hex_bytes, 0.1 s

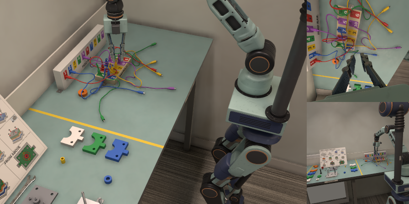R -159 846 1213, -1 99 -10, 99 2 10, 22. Base. Camera 1928, 0 68 74, 100 0 0

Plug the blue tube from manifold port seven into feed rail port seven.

78E85485A75D798653D7C800800800
